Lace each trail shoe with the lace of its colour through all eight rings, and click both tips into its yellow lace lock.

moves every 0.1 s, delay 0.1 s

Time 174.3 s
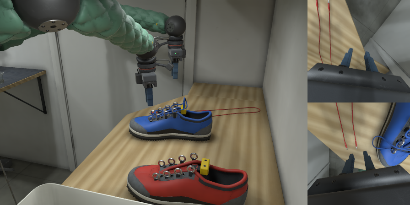C523 R491605488503600500515500401028e444504375 L518592535500600500493500600036e410520599

R500510502
R499502501500502500500
hold
R499499499
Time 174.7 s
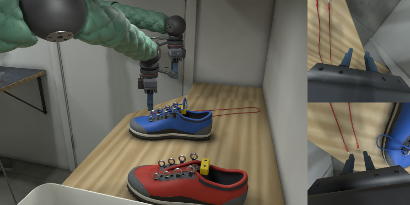C523 R491610489500600500507500400028e445509379 L518592535500600500493500600036e410520599

hold
hold
hold
R500498498 L499498499
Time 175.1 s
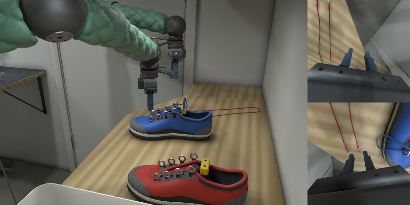C523 R491610489500600500508500400028e445509379 L518592535500600500493500600036e410520599

hold
hold
hold
R498502500500500500486
R498506500
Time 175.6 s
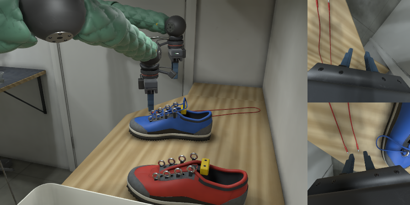C523 R492610489500600500508500400028e445509379 L518592535500600500493500600036e410520599

R498510499500501500500
R498513499
R498514500501501500500
R499511500e502514508
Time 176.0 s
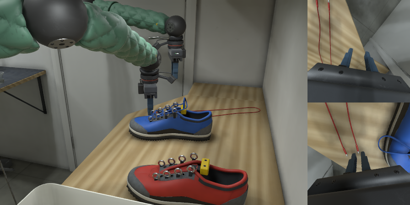C523 R491616489500600500507500400014e446512380 L518592535500600500493500600036e410520599

R499507499
R499504499
R499503499
R499500499500500500486
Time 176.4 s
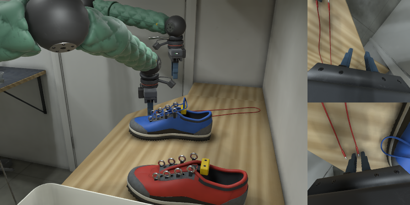C523 R491620489500600500506500400014e446514380 L518592535500600500493500600036e410520599

R499499499
hold
hold
hold
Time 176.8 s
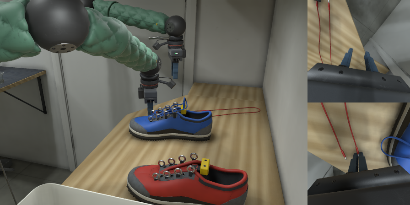C523 R491620489500600500506500400004e446514380 L518592535500600500493500600036e410520599

hold
R499498499 L499498499500500500492
R499494499
R498488499
R493481498
R486475496
